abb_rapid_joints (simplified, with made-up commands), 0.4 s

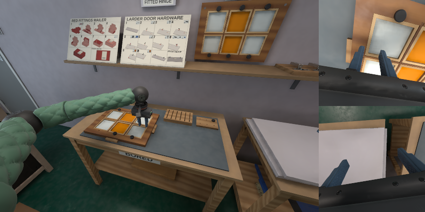R joints -59 85 81 126 101 -109 33, 485 -560 286, 0 0 -100, 0 100 0, 110. L joints 75 46 -77 115 81 -96 57, 692 166 76, 0 0 -100, 17 99 0, 34. Torso joints 444. Base. Head 6 32. Camera 147 7 565, 84 9 -54, 10 -99 0
T_ROB_R: MoveAbsJ [-58.7,85.3,81.2,125.8,101.3,-109.3,33.2], v10, fine, tool0;
T_ROB_R: g_MoveTo 110.0;
T_ROB_L: MoveAbsJ [75.2,46.5,-77.0,115.1,81.2,-96.1,57.3], v10, fine, tool0;
T_ROB_L: g_MoveTo 33.6;
Set_torso [444.4];
Set_base [0.0,0.0,0.0];
Set_head [5.9,32.0];

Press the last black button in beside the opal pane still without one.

T_ROB_R: MoveAbsJ [-58.7,85.3,81.3,125.9,101.4,-109.3,33.3], v10, fine, tool0;
T_ROB_L: MoveAbsJ [76.4,36.0,-78.2,108.9,80.1,-96.7,61.5], v300, fine, tool0;
